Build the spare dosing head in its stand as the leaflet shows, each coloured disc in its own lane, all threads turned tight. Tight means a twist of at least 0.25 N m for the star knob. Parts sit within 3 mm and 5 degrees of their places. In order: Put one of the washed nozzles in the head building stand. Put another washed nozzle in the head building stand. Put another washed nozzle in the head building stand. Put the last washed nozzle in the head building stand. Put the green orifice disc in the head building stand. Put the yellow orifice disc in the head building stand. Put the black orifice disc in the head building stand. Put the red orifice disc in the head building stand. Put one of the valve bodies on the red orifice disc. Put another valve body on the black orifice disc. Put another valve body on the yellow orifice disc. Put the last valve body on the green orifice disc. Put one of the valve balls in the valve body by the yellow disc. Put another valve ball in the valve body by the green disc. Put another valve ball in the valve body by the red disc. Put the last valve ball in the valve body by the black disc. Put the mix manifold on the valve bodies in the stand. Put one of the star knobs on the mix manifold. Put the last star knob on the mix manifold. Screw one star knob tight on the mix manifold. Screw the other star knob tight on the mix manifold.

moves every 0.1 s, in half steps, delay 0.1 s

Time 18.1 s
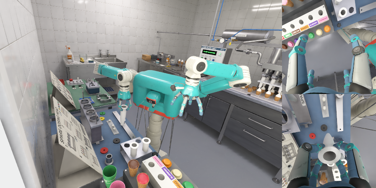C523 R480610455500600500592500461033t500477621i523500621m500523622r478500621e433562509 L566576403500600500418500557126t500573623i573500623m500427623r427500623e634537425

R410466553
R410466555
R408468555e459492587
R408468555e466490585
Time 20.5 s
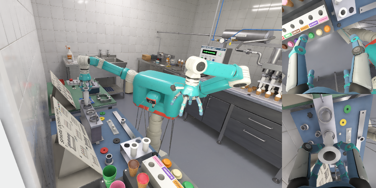C523 R409603496500600500592500461033t500477622i523500621m500523622r478500621e416564566 L566576403500600500418500557126t500573623i573500623m500427623r427500623e634537425

R499574504
R500590502
R500592500
R500584502e496516501
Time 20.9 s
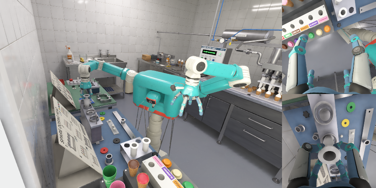C523 R410622496500600499592500461032t500478621i522500620m500523622r478500621e415570568 L567576403500600500418500557126t500573623i573500623m500427623r427500623e634537425

R499574506t500512494i482500492e496516503
R497554505e496518503
R498520502e498510500
hold
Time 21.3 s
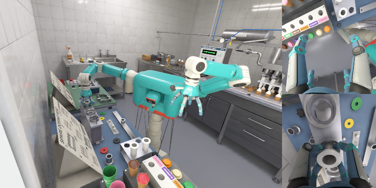C523 R410634496501600500592499461031t500478621i522500621m500523622r478500621e414573568 L566576403500600500418500557126t500573623i573500623m500427623r427500623e634537425

hold
hold
R500494502t500509496i486500494m500484493r515500494
Rt500503499i495500498m500494498r505500498
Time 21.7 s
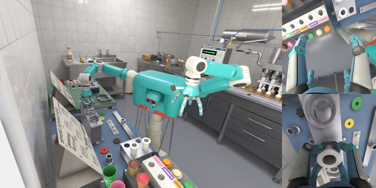C523 R410634496500600500592499461032t500478621i522500621m500523622r478500621e414573568 L566576403500600500418500557126t500573623i573500623m500427623r427500623e634537425

Rt500499500i501500500m500501500r499500500
R500490502t500498500i502500500m500502500r498500500
R500476502t500497500i503500500m500503500r497500500
R500458502t500496500i504500500m500504500r497500500
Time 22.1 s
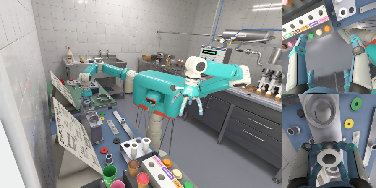C523 R409632497500600500592500461037t500475622i524500621m500526622r475500622e414572569 L566576403500600500418500557126t500573623i573500623m500427623r427500623e634537425

R502440502t500486500i514500501m500514500r486500501
R502428502t500483501i517500502m500518501r484500502
R502436500i516500502m500514501r484500501
R500454502t500493501m500507501r491500501
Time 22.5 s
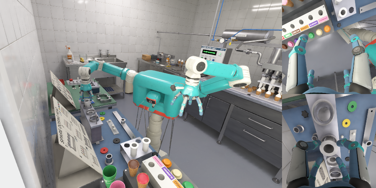C523 R409619496500600500592500461068t500460623i539500623m500541623r461500623e415568569 L567576403500600500418500557126t500573623i573500623m500427623r427500623e634537425

R500476502i504500500m500502500r497500500
hold
hold
hold
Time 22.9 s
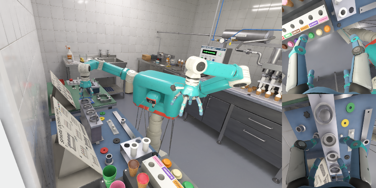C523 R409616497500600500592500461072t500457623i543500623m500543623r457500623e415568568 L566576403500600500418500557126t500573623i573500623m500427623r427500623e634537425

hold
hold
hold
hold
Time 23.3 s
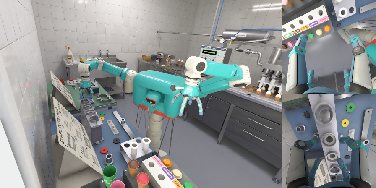C523 R409616497500600500592500461072t500457623i543500623m500543623r457500623e415568568 L566576403500600500418500557126t500573623i573500623m500427623r427500623e634537425

hold
B500500506
B500500519
R502498500 L502498502 B500500538
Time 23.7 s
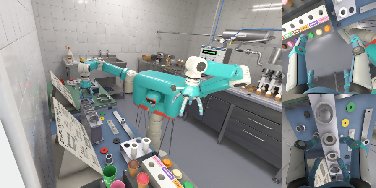C523 R410616494500600500593500463072t500457623i543500623m500543623r457500623e414568566 L569576403500600500416500555126t500573623i573500623m500427623r427500623e636537426

B500501552
R502498498 L504498499 B500503561
B500504564
B500506561
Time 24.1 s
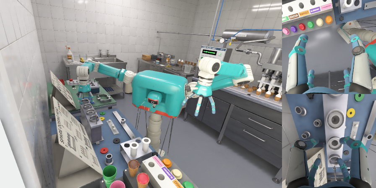C523 R417616470500600500598500480072t500457623i543500623m500543623r457500623e408568542 L589576408500600500408500540126t500573623i573500623m500427623r427500623e651537443

L500498502 B500508550
B500510535
L498498500 B500511518
R498498502
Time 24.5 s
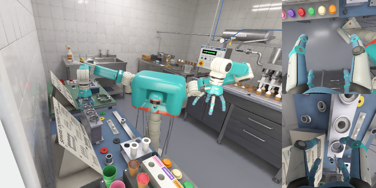C523 R422616456500600501600500490072t500458623i543500623m500543623r457500623e406568526 L600576413500600500405500530126t500573623i573500623m500427623r427500623e659538454

R499496506 L498496502
hold
hold
hold
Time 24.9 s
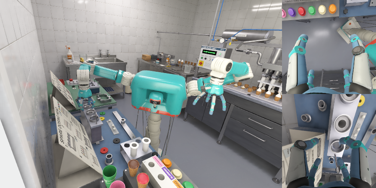C523 R422616456500600500600500490072t500458623i543500623m500543623r457500623e406568526 L600576413500600500404500529126t500573623i573500623m500427623r427500623e659537454

R506476497 B500500500
R517456493
R545454478
R569464463500498500500
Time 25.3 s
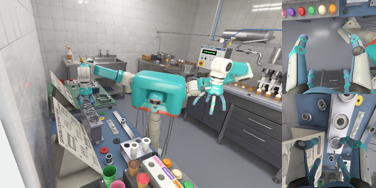C523 R427609454500600500600500490072t500457623i543500623m500543623r457500623e407566522 L600576413500600500404500529126t500573623i573500623m500427623r427500623e659537454

R583482453
R589496450
R591508449e531500423
R591514449500498500500
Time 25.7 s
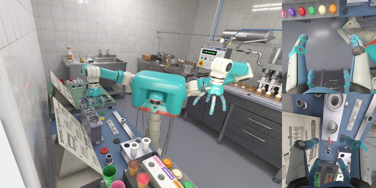C523 R446608442500600500600500491072t500458623i543500623m500543623r457500623e413566506 L600576413500600500404500529126t500573623i573500623m500427623r427500623e659537454

R589518452
R589520450
R589520450
R589520452498498498500
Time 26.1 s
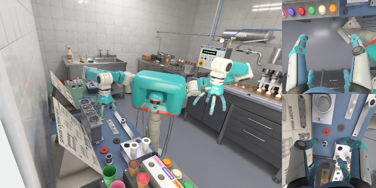C523 R462612432500600501600500492072t500458623i543500623m500543623r457500623e420568493 L600576413500600500404500529126t500573623i573500623m500427623r427500623e659537454

R587520452e561508434
R589520450500498500500e570504437
R589520450
R589524452
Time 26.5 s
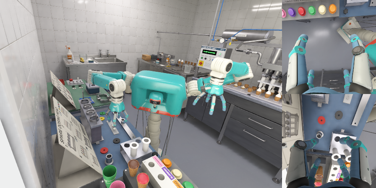C523 R484618419500600501600500494072t500458623i543500623m500543623r457500623e438571474 L600576413500600500404500529126t500573623i573500623m500427623r427500623e658537454

R587526452498498500500
R585532452
R576540458
R561546467
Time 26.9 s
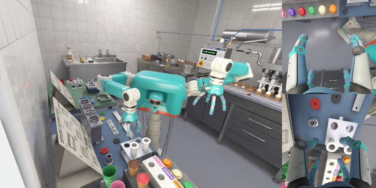C523 R500625410500600500600500495072t500458623i543500623m500543623r457500623e452574466 L600576413500600500404500529126t500573623i573500623m500427623r427500623e658537454

R535546482
R513540494e517518491
R502524500
R500508502
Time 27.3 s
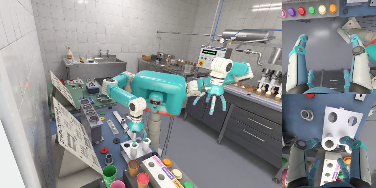C523 R507635406500600500600500495072t500458623i543500623m500543623r457500623e461580462 L600576413500600500404500529126t500573623i573500623m500427623r427500623e658537454

R500502502
hold
hold
hold
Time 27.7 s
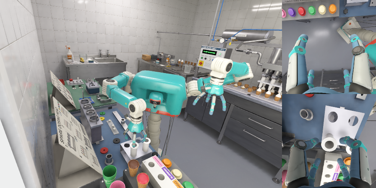C523 R507635406500600500600500495072t500458623i543500623m500543623r457500623e461580462 L600576413500600500404500529126t500573623i573500623m500427623r427500623e658537454

R501518504t500505500i495500500m500495500r505500500
R499538504
R498544502t500505500i495500500m500495500r505500500
R498536502t500505500i495500500m500495500r505500500
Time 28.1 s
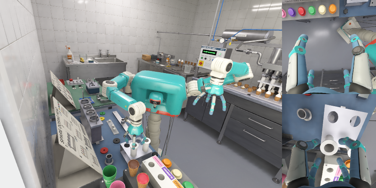C523 R507642406500600500600500495063t500462623i539500623m500539623r461500623e461584462 L600576413500600500404500529126t500573623i573500623m500427623r427500623e658537454

R500520502t500505500i495500500m500495500r505500500
R500504502t500505500i495500500m500495500r505500500
Rt500506500i495500500m500495500r505500500
Rt500505500i495500500m500495500r505500500
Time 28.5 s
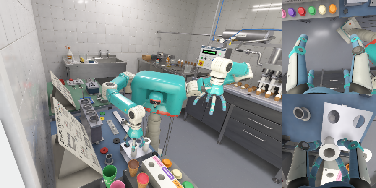C523 R507645406500600500600500495052t500468623i534500623m500534623r467500623e461586462 L600576413500600500404500529126t500573623i573500623m500427623r427500623e658537454

Rt500505500i495500500m500495500r505500500
Rt500501500i495500500m500499500r505500500
Rt500502499i498500499m500498499r502500499
Rt500509497i489500496m500488496r511500496
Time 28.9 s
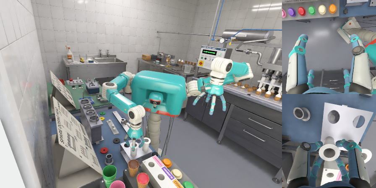C523 R507645406500600500600500495049t500470624i531500624m500532624r469500624e461586462 L600576413500600500404500529126t500573623i573500623m500427623r427500623e658537454

R500492502t500515494i480500492m500478492r520500492
R500472502t500519492i475500489m500473489r525500489
R500446502t500514494i480500492m500479491r520500491
R502420502t500512496i482500493m500480492r518500492
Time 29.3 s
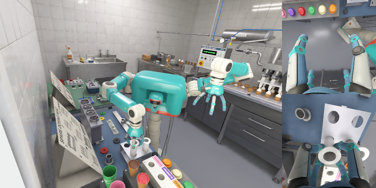C523 R506642406500600500600500495032t500478620i523500620m500524621r478500620e461584462 L600576413500600500404500529126t500573623i573500623m500427623r427500623e658538454

R503398504e507442503
R499388506e503436508
R494386511i481500492m500480491r518500492e500440510
R483394527e482446515
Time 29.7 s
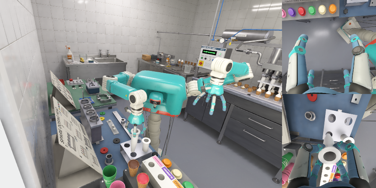C523 R506617407500600500600500495032t500479621i523500621m500524622r478500620e461570463 L600576413500600500404500530126t500573623i573500623m500427623r427500623e658537454

R472406546502502500500e463452523
R460420562502504500500
R452436574500504500500
R444454583500506500500
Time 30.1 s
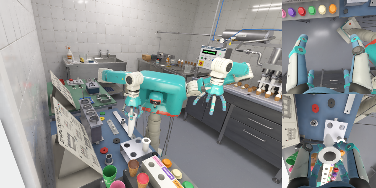C523 R498600419500600500600500492032t500479621i523500621m500524622r478500621e449561470 L600576413500600500404500529126t500573623i573500623m500427623r427500623e658537454

R438464586500506500500
R432472583500506500500
R425472578502506500500e423486569
R419472569502506500500e431474579
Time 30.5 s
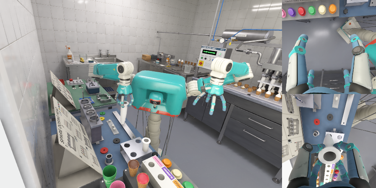C523 R483594437500600500599500488032t500479621i523500621m500524622r478500621e431558484 L600576413500600500404500529126t500573623i573500623m500427623r427500623e658537454

R413472560500506500500e438474584
R408472551500506500500e445486581
R402472542502506500500e453498576
R398474532502506500500e459504568
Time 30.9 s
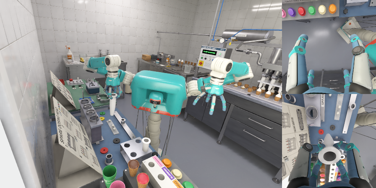C523 R463588449500600500599500483032t500479621i523500621m500524622r478500621e419555502 L600576413500600500404500529126t500573623i573500623m500427623r427500623e659537454

R397478525500506502500e467506563
R396494523500506502500e470512560
R402514522500506500500e472518558
R428542515t500511495i481501490r519501491
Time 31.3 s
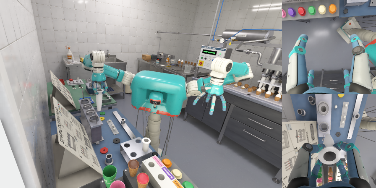C523 R441588454500600500598500479032t500479621i523500621m500524622r478500621e412558516 L600576413500600500404500529126t500573623i573500623m500427623r427500623e658538454

R457564510
R483564505
R496548501
R502528500
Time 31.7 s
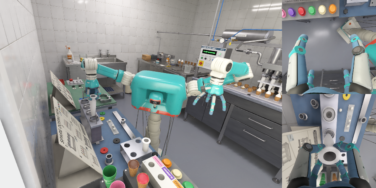C523 R435601455500600500598500478032t500479621i523500621m500524622r478500621e409563521 L600576413500600500404500529126t500573623i573500623m500427623r427500623e658537454

R502510502
R500502502
hold
hold
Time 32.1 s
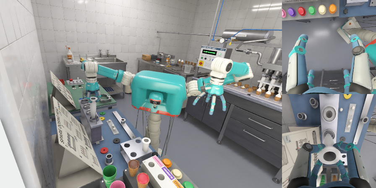C523 R435603455500600500598500478032t500479621i523500621m500524622r478500621e409563521 L600576413500600500404500529126t500573623i573500623m500427623r427500623e658537454

hold
hold
Rt500510496i481501491m500481492r519501491
R502496502
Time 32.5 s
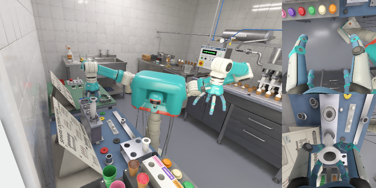C523 R435603455500600500598500478032t500479621i523500621m500524622r478500621e409563521 L600576413500600500404500529126t500573623i573500623m500427623r427500623e658537454

Ri481501491r519501491
Ri480501491r519501491
Ri480501491r519501491
Ri480501491r519501491
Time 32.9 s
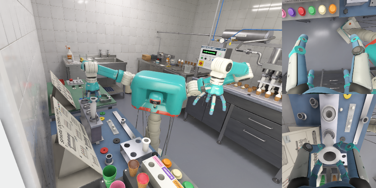C523 R435603455500600500598500478032t500478621i523500621m500524622r478500621e409563521 L600576413500600500404500529126t500573623i573500623m500427623r427500623e658537454

R500500502i480501490r519501491
R497520505i480501490r519501491
R494544509i480501490r519501491
R495570507500502500500i480501490r519501491
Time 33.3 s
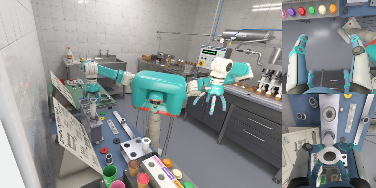C523 R435608456500600500598500478032t500478621i523500621m500524622r478500621e408565522 L600576413500600500404500529126t500573623i573500623m500427623r427500623e658537454

R496588503i480501490r519501491
R500590500i480501490r520501491e494522501
R500582502i480501490r520501491
R498560502i480501490r520501491
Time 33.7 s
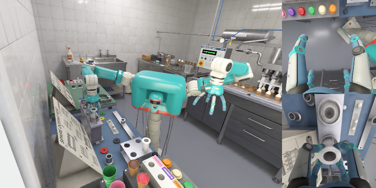C523 R434625456501600500597500478032t500478622i523500621m500524622r478500621e407569523 L600576413500600500404500530126t500573623i573500623m500427623r427500623e659537454

R498540502i480501490r520501491
R500518502i480501490r520501491
R501502504500500502500i480502489r520502490
R499496504t500509496i480502489r520502490
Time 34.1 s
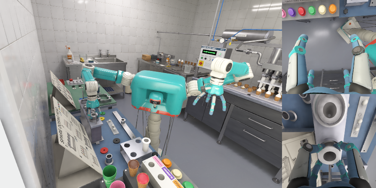C523 R434633456500600500597500478032t500478622i523500621m500524622r478500621e406572522 L600576413500600500404500529126t500573623i573500623m500427623r427500623e659537454

Ri480502490r520502490
Rt500507497i485501493m500485494r515501493
Rt500502499i495500498m500495498r506500498
Rt500499500i501500500m500501500r499500500
